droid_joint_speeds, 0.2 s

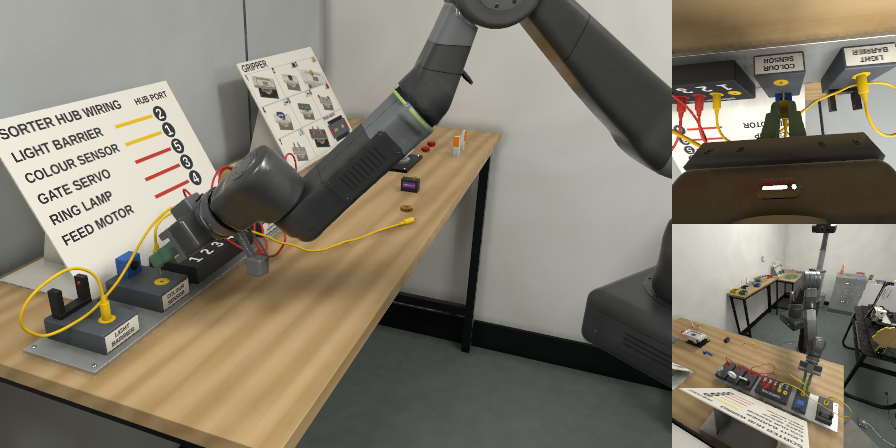R joints -60 63 71 -98 20 115, 508 654 83, 64 45 -62, -57 82 0, 11. Torso joints 460. Base. Camera -293 855 465, 78 -49 -39, -53 -85 0

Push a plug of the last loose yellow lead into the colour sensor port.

[0.03, 0.05, 0.01, -0.19, -0.01, 0.17, 1.00, 0.000, 0.000, 0.000, 0.00]
